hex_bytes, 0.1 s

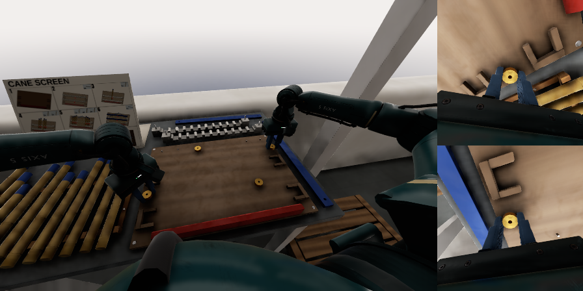R 220 401 445, -2 100 0, -99 -2 -13, 25. L -216 403 228, 0 100 -1, -57 -1 -82, 25. Base. Head -18 42. Camera 426, 0 67 74, 100 0 0

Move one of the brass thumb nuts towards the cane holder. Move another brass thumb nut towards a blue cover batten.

8057FF80A80D7FD80DA68800800800800800800A69800800800800800
